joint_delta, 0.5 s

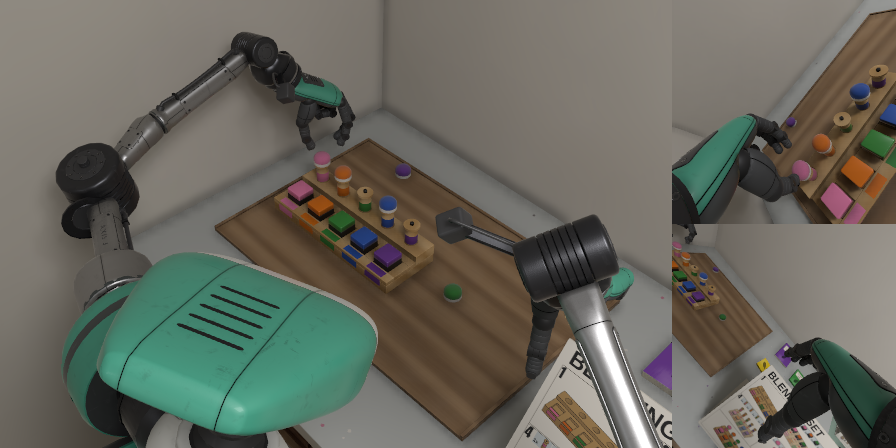R joints 145 49 -74 108 -73 96 -138, 418 -112 361, 0 -1 -100, 91 42 0, 96, tips 15 -12 123, 21 106 124, 4 106 125, -13 107 122, -28 104 102. L joints 133 81 -105 73 106 -69 -24, 562 540 134, 1 -2 -100, -97 25 -1, 37, tips 15 -21 124, 24 -72 125, 6 -73 125, -10 -41 65, -21 -39 59. Torso joints 142. Base. Camera -60 -443 1009, 40 61 -68, 83 -56 -2

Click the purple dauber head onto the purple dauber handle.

R505500497498502500499500 L428300433325529650602501t500500500i500500500m500499500r500500500l500500500 T499 B500500500
